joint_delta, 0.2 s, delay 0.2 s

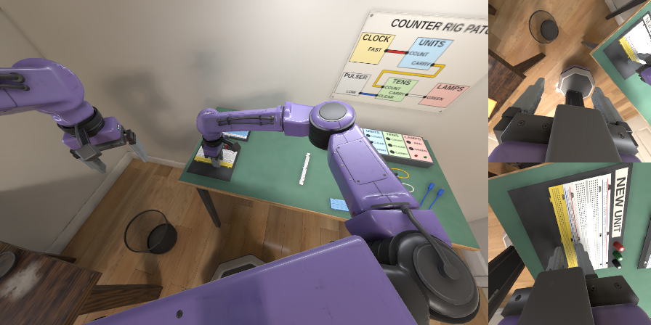R joints 93 15 73 77 -57 -89 27, 541 -27 846, 0 0 -100, 87 -50 1, 28. L joints 163 21 18 110 -7 -74 52, 459 220 1046, 0 0 -100, 10 -100 0, 94. Torso joints 714. Camera 119 -19 1419, 55 -15 -82, -27 -96 0

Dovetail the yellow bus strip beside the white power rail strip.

R502500501500506497499505 L499500500499500500500500
